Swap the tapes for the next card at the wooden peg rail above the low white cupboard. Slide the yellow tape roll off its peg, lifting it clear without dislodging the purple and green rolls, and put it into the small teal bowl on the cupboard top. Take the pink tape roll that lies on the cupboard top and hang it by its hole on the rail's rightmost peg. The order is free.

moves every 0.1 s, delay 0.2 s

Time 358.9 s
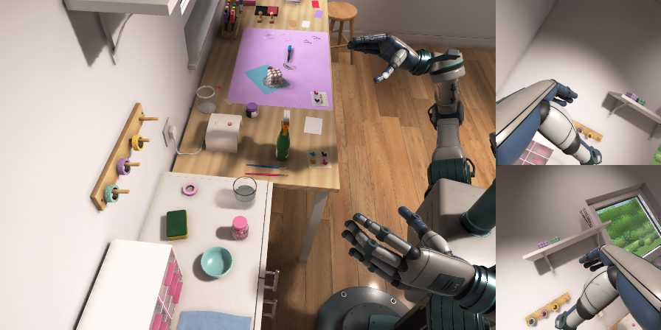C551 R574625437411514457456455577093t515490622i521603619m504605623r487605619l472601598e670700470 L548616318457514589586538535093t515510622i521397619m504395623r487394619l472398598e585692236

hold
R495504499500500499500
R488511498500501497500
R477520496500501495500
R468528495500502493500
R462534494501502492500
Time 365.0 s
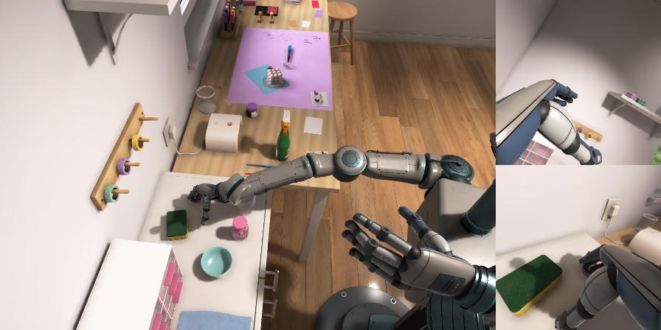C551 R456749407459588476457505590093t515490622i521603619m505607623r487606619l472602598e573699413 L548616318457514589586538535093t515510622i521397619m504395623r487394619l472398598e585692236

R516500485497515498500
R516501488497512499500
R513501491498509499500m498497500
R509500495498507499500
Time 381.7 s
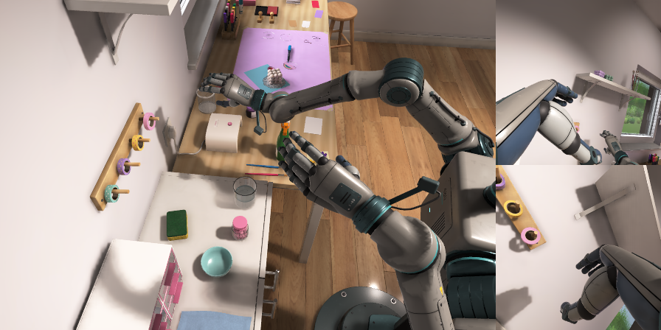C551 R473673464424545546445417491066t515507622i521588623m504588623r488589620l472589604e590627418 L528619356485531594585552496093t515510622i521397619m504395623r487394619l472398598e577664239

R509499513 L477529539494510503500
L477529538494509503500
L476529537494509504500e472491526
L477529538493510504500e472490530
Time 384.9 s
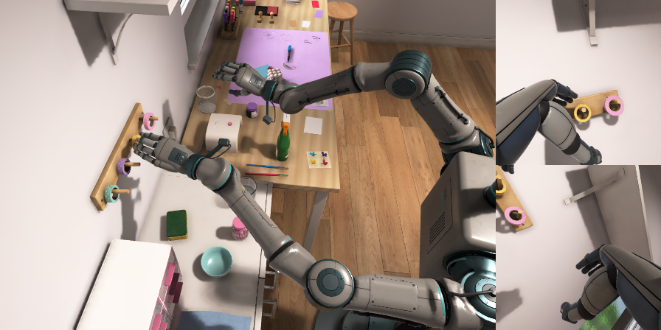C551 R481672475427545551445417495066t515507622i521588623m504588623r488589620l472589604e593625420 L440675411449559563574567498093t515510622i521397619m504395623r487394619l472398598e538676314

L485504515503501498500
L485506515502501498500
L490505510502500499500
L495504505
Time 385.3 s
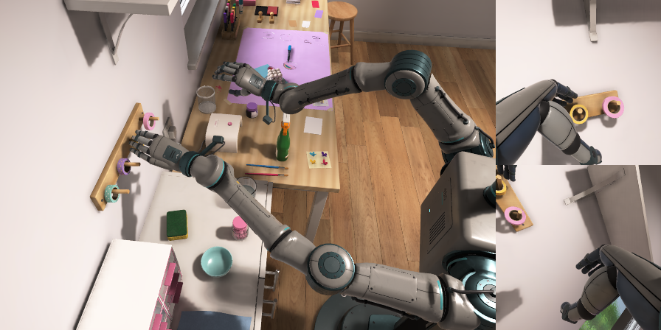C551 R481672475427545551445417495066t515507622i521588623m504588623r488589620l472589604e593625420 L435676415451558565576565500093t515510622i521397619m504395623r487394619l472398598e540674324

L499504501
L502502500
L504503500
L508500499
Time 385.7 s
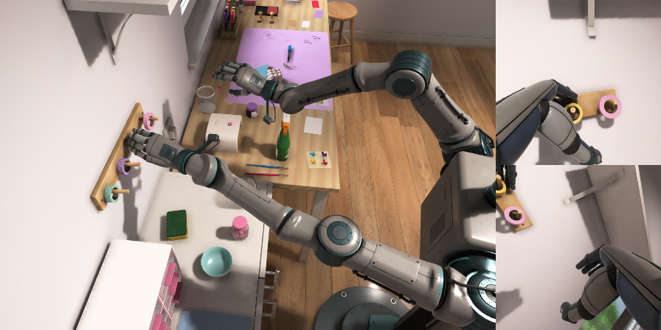C551 R481672475427545551445417495066t515507622i521588623m504588623r488589620l472589604e593625420 L433678418451557566576564501093t515510622i521397619m504395623r488395619l472398598e545671336

L511498499
L513498499m500503501
L511498499500500500500m500504501e495503482
L509499499e496500486
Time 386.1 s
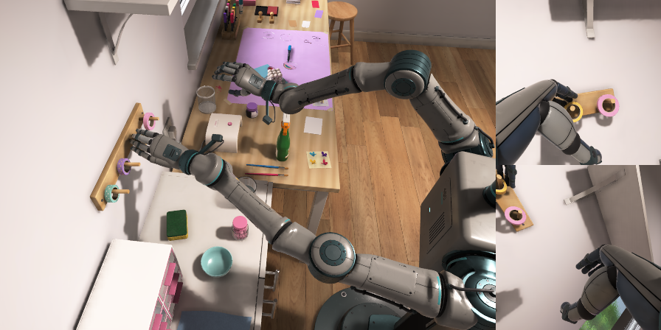C551 R480672475427545551445417495066t515507622i521588623m504588623r488589620l472589604e593625420 L436678418451557566577564501093t515510622i521397619m504393622r487394619l472398598e541674327

hold
hold
hold
hold
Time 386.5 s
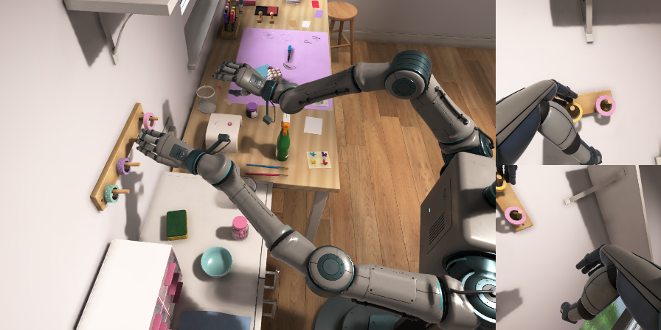C551 R480672475427545551445417495066t515507622i521588623m504588623r488589620l472589604e593625420 L440677417451557566576564501093t515510622i521397619m504394623r487394619l472398598e539675321

Lm500503500
L502501500
L504500500
L505500499
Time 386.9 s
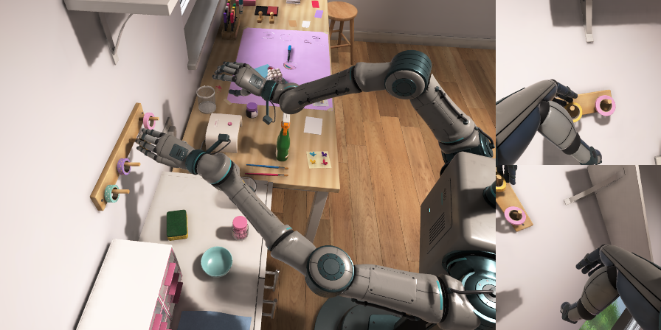C551 R481672475427545551445417495066t515507622i521588623m504588623r488589620l472589604e593625420 L440677417451557566576564501093t515510622i521397619m504395623r487394619l472398598e539675321

L505500499m499503501r500502501
L504497499t500489500i500510503m500502501r500501500l500507504
L501492498499500501500t500488500i500511503m500501500l500508504
L498491498496501502500t500489500i500511503l500509504
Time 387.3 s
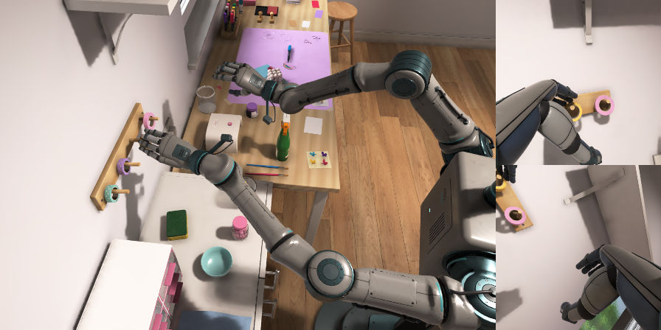C551 R481672475427545551445417495066t515507622i521588623m504588623r488589620l472589604e593625420 L442677417451557566576564501093t515510622i521397619m504395623r487394619l472398598e539676319

L496494499491502504500t500494500i500499500l500502501
L496496501487504506500t500489501i500504501m500506501r500502501l500501500
L496498502484504507500t500498500i500503501m500504500r500504500l500499500
L496498502483504508500t500499500i500505501m500512500r500512500l500501500
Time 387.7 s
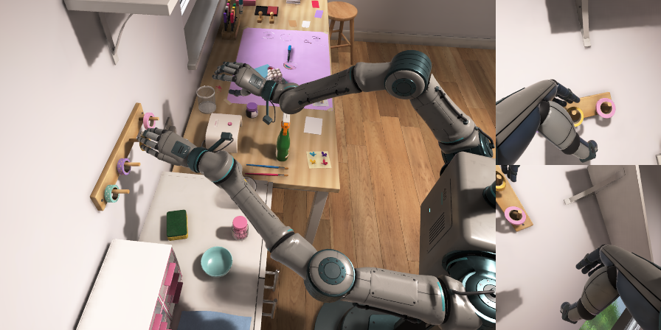C551 R481672475427545551445417495066t515507622i521588623m504588623r488589620l472589604e593625420 L441674416450560563574567495080t515497622i521407622m504396623r487395619l472407603e539673318

L496499502483504508500t500501499i500504500m500511499l501505502
L495499501483504508500m500510500r500511500l500501500
L496499501483505508500i500501500r500504500
L496498501484504508500t500499500r500504500l500501500
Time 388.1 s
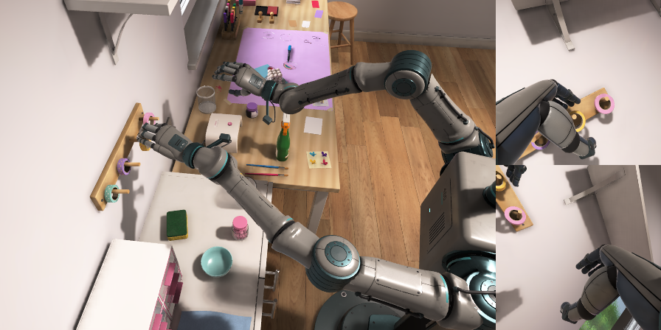C551 R481672475427545551445417495066t515507622i521588623m504588623r488589620l472589604e593625420 L439674416446567550565571474068t515493622i521412623m504408623r487406620l472409603e540666322

L497499501484504509500t501486500i500508501m500505500l500503501
L498500502484504510500t500499500i499500500m500501500r500502500l500496499
L498501501484504510500i500498500l500503501
L498502501485504511500m500498500
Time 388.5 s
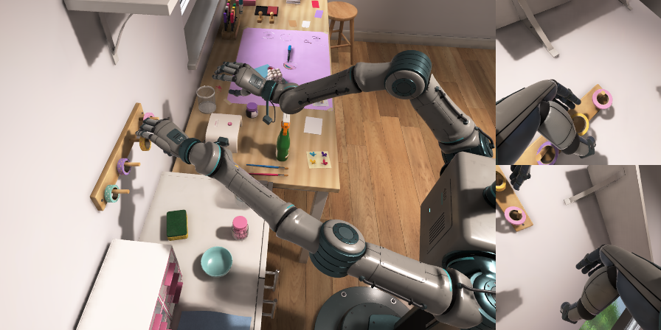C551 R481672475427545551445417495066t515507622i521588623m504588623r488589620l472589604e593625420 L437674416440570537553570453060t515489622i521415623m504414623r487411620l472410604e542661328

L499503501485504512500l500503501
L500503501485504513500
L501503501486504513500
L501503500487503513500
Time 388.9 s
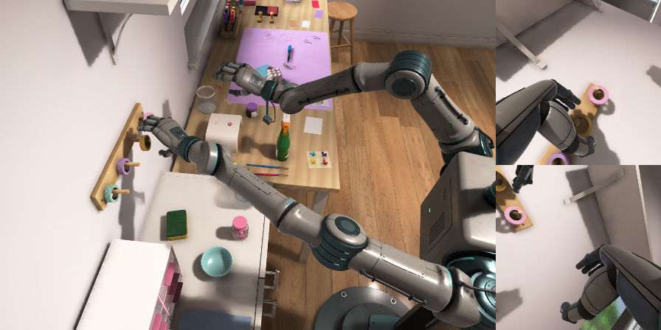C551 R481672475427545551445417495066t515507622i521588623m504588623r488589620l472589604e593625420 L436674416430566526538566435063t515491622i521413623m504413623r488412620l472412604e543661331

L501503500487503513500
L501503500487504513500
L501504500486504513500
L501504500486504512500
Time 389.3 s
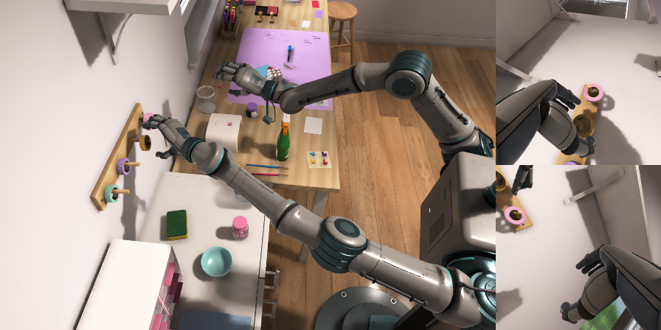C551 R481672475427545551445417495066t515507622i521588623m504588623r488589620l472589604e593625420 L436675416418555517522557421064t515491622i521413623m504413623r488412620l472411604e543661329

L500503499487504512500
L500502500489503511500
L500503500492502508500
L500502500495501505500
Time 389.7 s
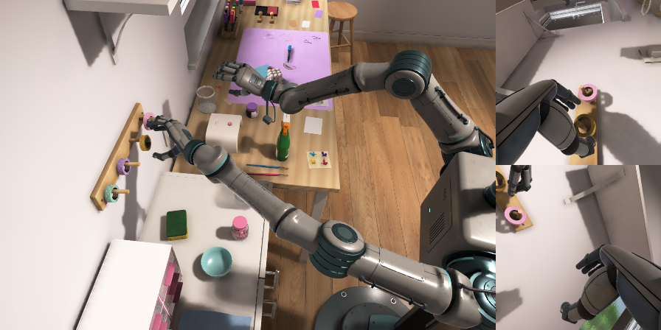C551 R481672475427545551445417495066t515507622i521588623m504588623r488589620l472589604e593625420 L436676416410542513507542410064t515491622i521413623m504413623r488412620l472411604e542663327

L500501499498501502500
hold
L500499500
hold
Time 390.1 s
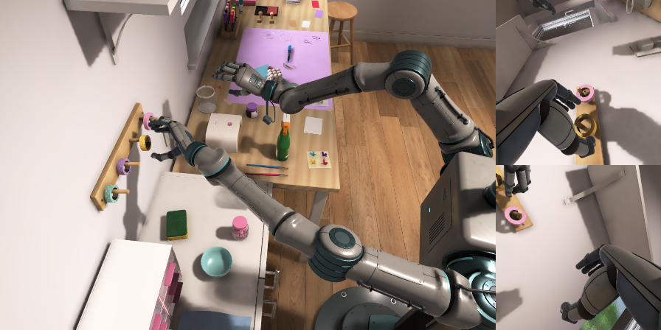C551 R480672475427545551445417495066t515507622i521588623m504588623r488589620l472589604e593625420 L436676416407535512501535406064t515491622i521413623m504413623r488412620l472411604e541664326

hold
L496499502501500503500t500499500i500499500m500501500r500502500l500502501
L491500501502500507500t500494500i500502500m500502500
L488501501502500508500t500498500i500499500m500501500
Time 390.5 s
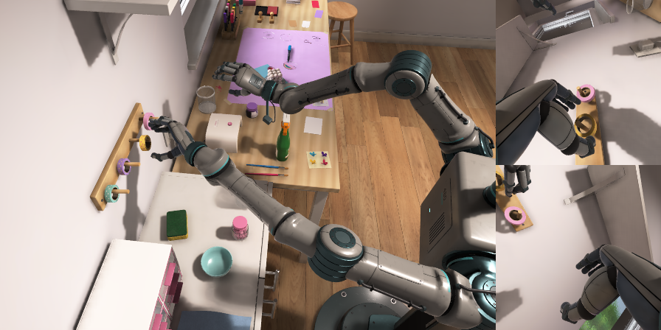C551 R481672475427545551445417495066t515507622i521588623m504588623r488589620l472589604e593625420 L436676416407535512501535406064t515491622i521413623m504413623r488412620l472411604e541664327

L488505498501499507500t500494500i500502500m500502500r500505500l500504501
L493507499t500493500i500509500m500510500r500510500l500509502
L496504498t500492500i500511500m500512500r500511500l500510502
Lt500494500i500509500m500511500r500506500l500508502
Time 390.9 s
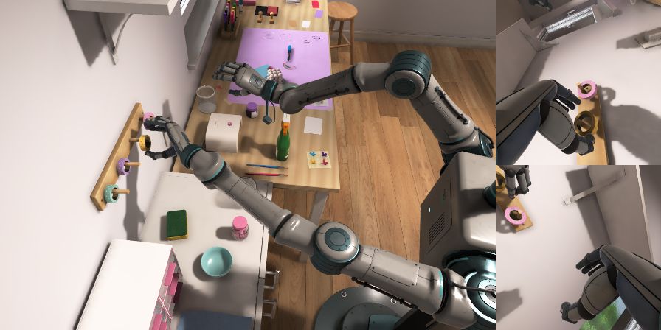C551 R480672475427545551445417495066t515507622i521588623m504588623r488589620l472589604e593625420 L432676417404525513497538407059t515488622i521413623m504415623r488415620l472414605e543672333

Lt500496500i500507500r500505500l501505501
Lt499500500m500501500
Lt500502499i500503499m500502499r500506500l500505500
L500500501t500495498i500505499m500503499
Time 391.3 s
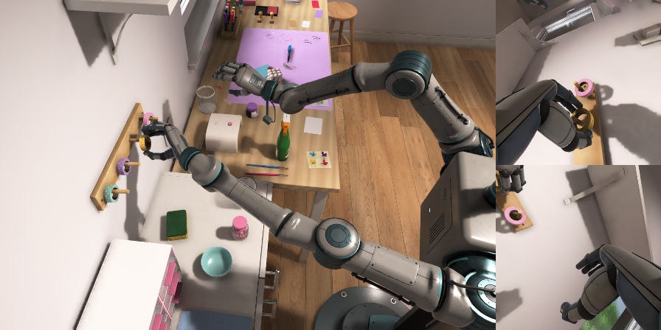C551 R481672475427545551445417495066t515507622i521588623m504588623r488589620l472589604e593625420 L431677416404524512497538407039t515480622i521426623m504426623r488425620l472425608e545673336

Li500503499
Lt501494499i500503500
L500498500t501496499i500502500
L503492500500500498500t501492499i500506500m500506499r500504500l500504500
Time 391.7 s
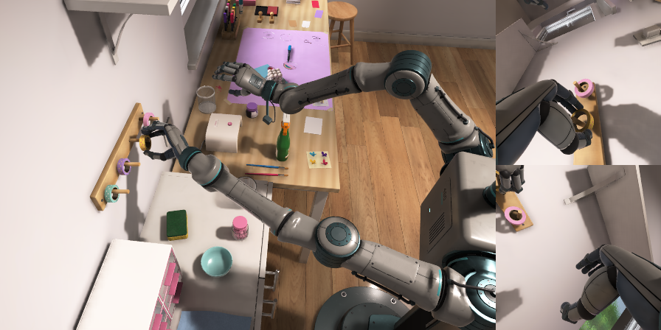C551 R481672475427545551445417495066t515507622i521588623m504588623r488589620l472589604e593625420 L431677416404524513497538407037t515480621i521429623m504428623r488431620l472430608e545673337

L508489500500500495500t500492499i500507499r500505500
L515491498499500491500t500491498
L522496496499500488500t500490498e491472464
L526504489498500485500t500488498i499506499e493474460
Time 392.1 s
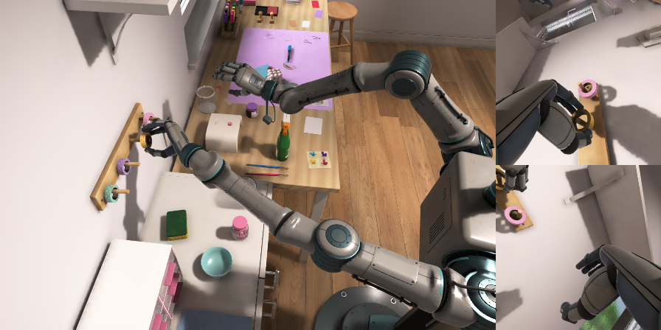C551 R480672475427545551445417495066t515507622i521588623m504588623r488589620l472589604e593625420 L432674417405527512499538407036t516480621i521430623m504429623r488434620l472433608e543670332

L527512483498499485500t500487497i499507499m500505499e495479459
R500500500 L526523474497499485500m500506499e496486457
L524530469497499486500t501486497i500509499m500507499r500502500l500502500e498493457
L523534466498498486500t501489498i500508499
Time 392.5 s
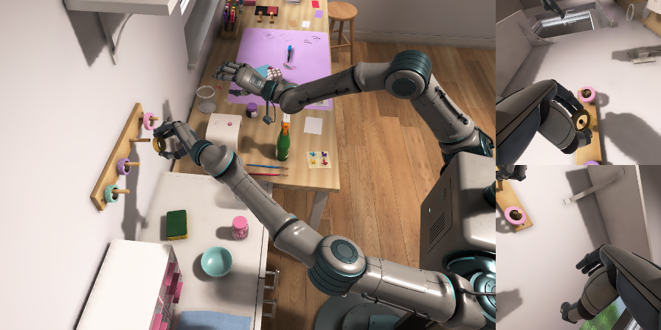C551 R481672475427545551445417495066t515507622i521588623m504588623r488589620l472589604e593625420 L443676412412546510507535406035t515479621i521430623m504429623r488436620l472434608e539659316

L523533466498498487500t500491498i500507499
L522533467498498487500t500494499i500505499m501505498
L522534467497498487500t500496500i500504500m501504499
L522534467497498486500t500497500i499503500
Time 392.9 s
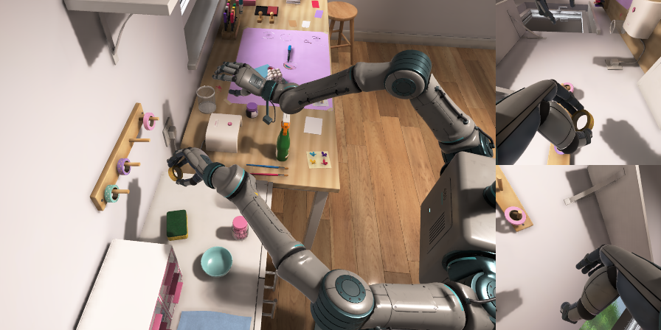C551 R481672475427545551445417495066t515507622i521588623m504588623r488589620l472589604e593625420 L453690397422562506516529405034t516480621i521431623m503430624r488438620l472436608e539658298

L522534466498498486500t500497500i499502500
L522534466498498487500t500497499
L521534466497498487500t500497499e508506474
L520535468497498487500t500497499e508509476
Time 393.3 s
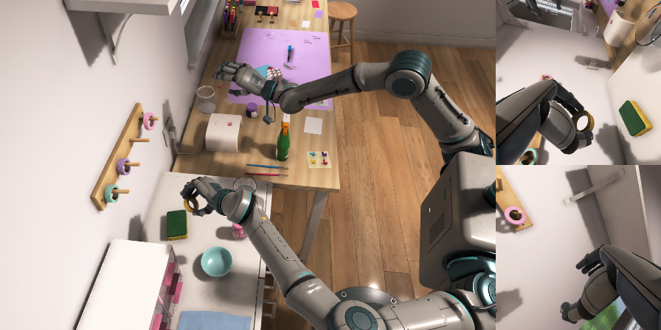C551 R481672475427545551445417495066t515507622i521588623m504588623r488589620l472589604e593625420 L463706382436577501524521405036t515482622i521431623m504431623r488438620l472436608e541658284

L519538470498498488500t500498500i500501499
L515542476498498489500m500502499
L510543483498499491500
L505535491499500494500t500495499i500501500
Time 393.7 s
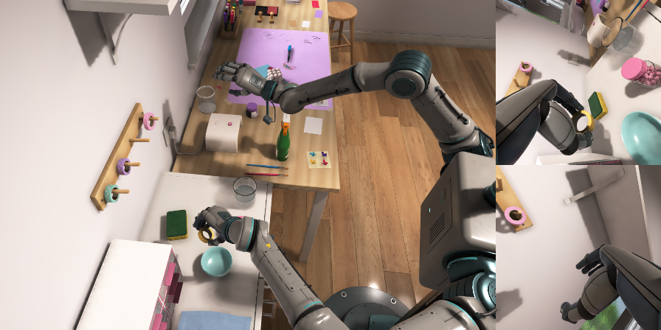C551 R481672475427545551445417495066t515507622i521588623m504588623r488589620l472589604e593625420 L472721368451587496529513405037t515483622i521432623m504431623r488438620l472436608e544661274

L502525497t500491499i500502500m500503499
L501513500t500489498i500503500
hold
Lt500493499
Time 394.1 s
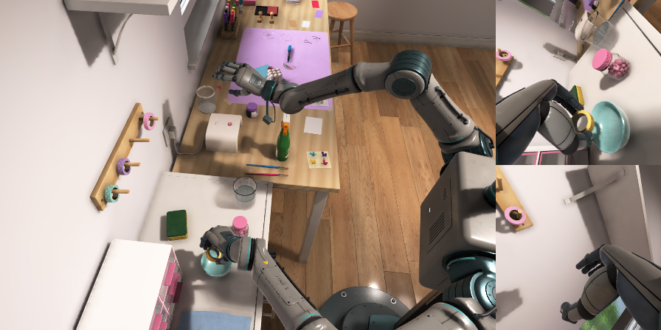C551 R481672475427545551445417495066t515507622i521588623m504588623r488589620l472589604e593625420 L475737363459591494531508405037t515483622i521431623m504431623r488438620l472436608e544665273

Lt500496500i500503500
L499501500500499499500
L499508500500499498500t500496500i500502500
L500517500501500496500t500497499
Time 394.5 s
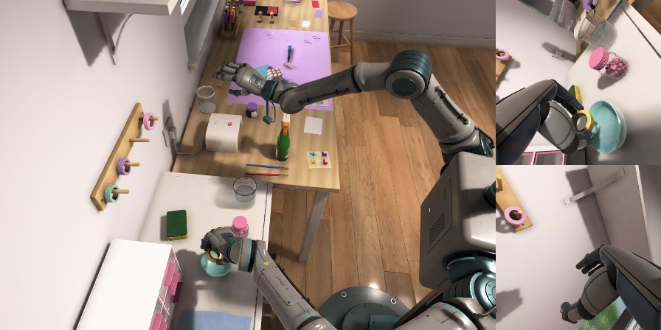C551 R481672475427545551445417495066t515507622i521588623m504588623r488589620l472589604e593625420 L476738363459591494531508405036t515482622i521431623m504430623r488438620l472436608e544666273

L500521500
L500521500501500498500i500501500m500503500
L500519500t500497500e498510503
L500516500e498510503
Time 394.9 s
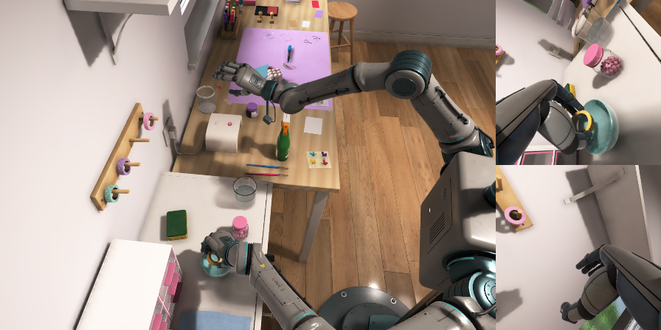C551 R481672475427545551445417495066t515507622i521588623m504588623r488589620l472589604e593625420 L476744363463593495532508406037t515483622i521432623m504431623r488438620l472436608e543667275

L500509500t500498500m500502499e499508501
L500503501e500503500
L500500500
hold
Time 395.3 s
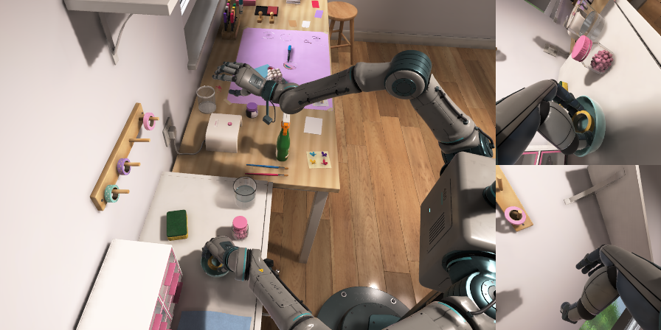C551 R481672475427545551445417495066t515507622i521588623m504588623r488589620l472589604e593625420 L476750363464593495532508406037t515483622i521432623m504431624r488438620l472436608e542671276

Lt500498500
Lt500499500m500501500
Lt500501500i500499500m500499500r500499500l500499500
Lt500503500i500496500m500496500r500496500l500496500
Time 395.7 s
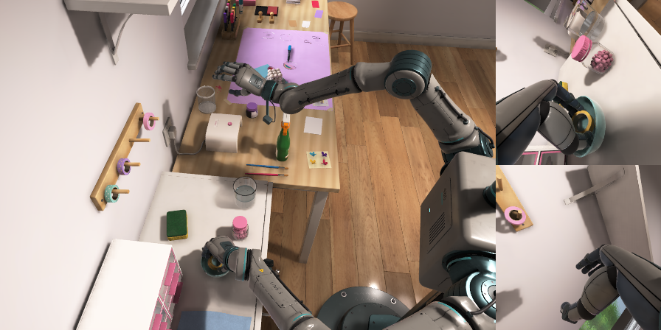C551 R481672475427545551445417495066t515507622i521588623m504588623r488589620l472589604e593625420 L476750363464593495532508406038t515484622i521432623m504431623r488438620l472436608e542671276

Lt500505500i500494500m500494500r500494500l500494500
Lt500506500i500489500m500491500r500488500l500488499
Lt500504500i500492500r500489500
Lm500493500r500490500
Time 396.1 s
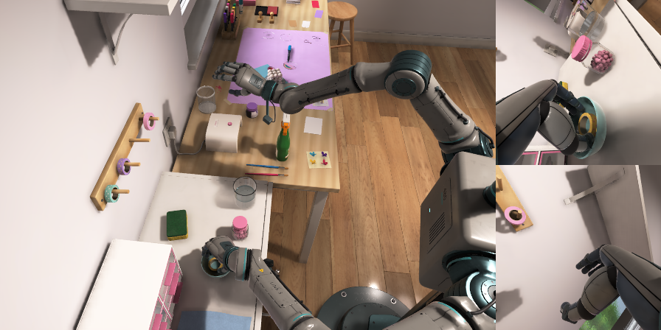C551 R481672475427545551445417495066t515507622i521588623m504588623r488589620l472589604e593625420 L476750363464593495532508406045t515487622i521427623m504427623r488433620l472431608e542671276

L500500500i500493499m500494500r500492500l501498500
L500493500m500494500
L500484500t501505499i500494499r500495499
L500474500t501500499i500499500m500499500r500499500l499497500
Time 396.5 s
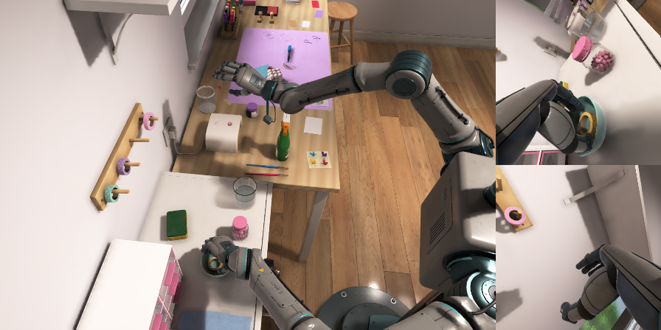C551 R481672475427545551445417495066t515507622i521588623m504588623r488589620l472589604e593625420 L476750363464593495532507406049t514486622i521423623m504422622r488422620l473422607e542671276

L503468498t500495499i500504500m500503500r500501500
L508463493500500502500t500497500i500501500m500501500r500499500l499495499
L514461489500500503500t500504501i500494501m500494501r500494500l500493498
L518460484501500503500t500509501i500490500m500490500r500491500l500491497e519491471
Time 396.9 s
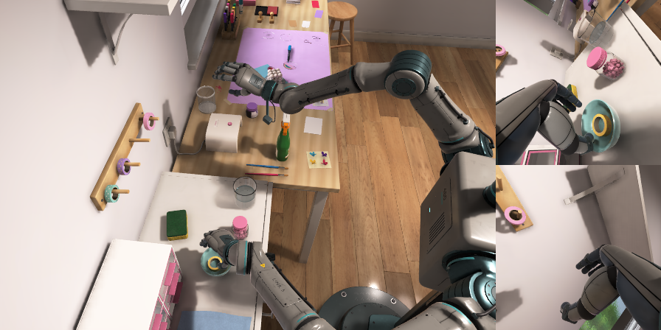C551 R481672475427545551445417495066t515507622i521588623m504588623r488589620l472589604e593625420 L477738362463593495532508406050t515486621i521421623m504421623r488419619l472419607e544666273

L521461482501500504500i500491500m500491500r500492500e522495469
L521463481500500504500e523498470
L520466483500500503500t500502500e521498476
L515474488500500503500
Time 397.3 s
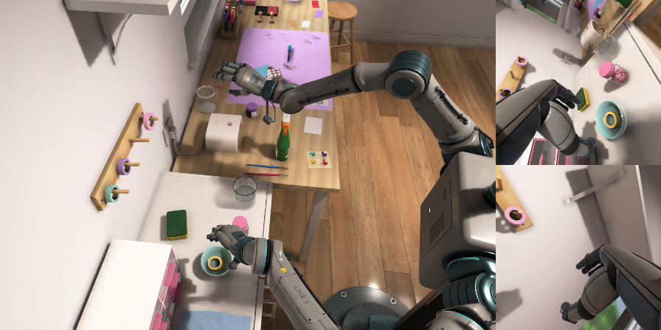C551 R481672475427545551445417495066t515507622i521588623m504588623r488589620l472589604e593625420 L484721355458590496532511406068t515494622i521411623m504411623r488410619l472410604e551662262

L510483492
L504491496
L501497499
hold
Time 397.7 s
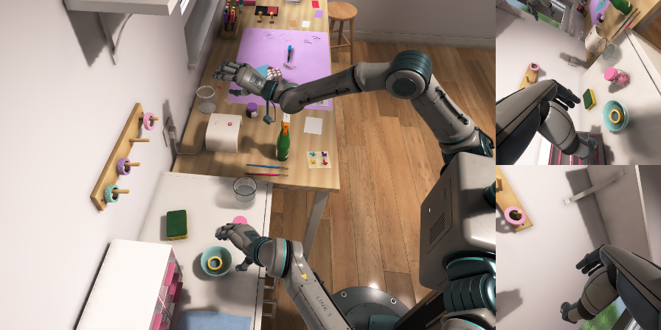C551 R481672475427545551445417495066t515507622i521588623m504588623r488589620l472589604e593625420 L490710350454589497531512406070t515495622i521410623m504410623r488409619l472410604e559661253

L500501500
hold
hold
hold
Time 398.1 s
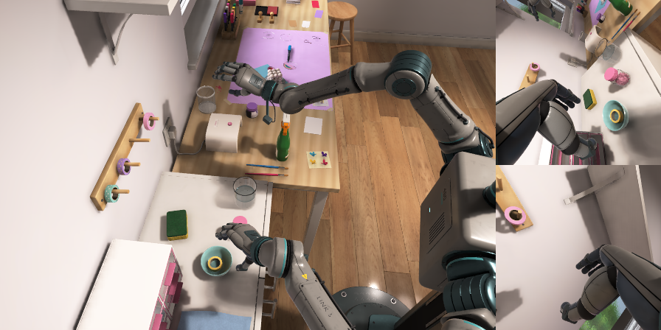C551 R481672475427545551445417495066t515507622i521588623m504588623r488589620l472589604e593625420 L490710350455589496531512406070t515495622i521410623m504410623r488409619l472410604e559661253

hold
hold
hold
hold
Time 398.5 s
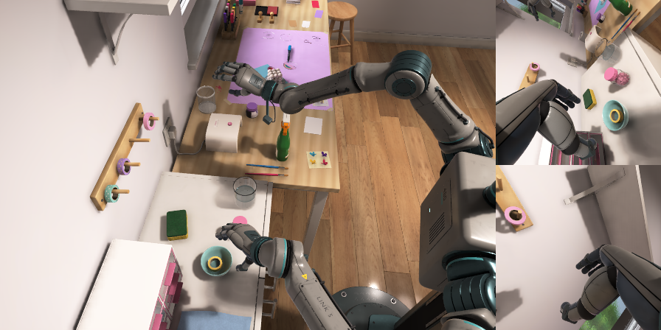C551 R481672475427545551445417495066t515507622i521588623m504588623r488589620l472589604e593625420 L490710350455589496531512406070t515495622i521410623m504410623r488409619l472410604e559661253

done
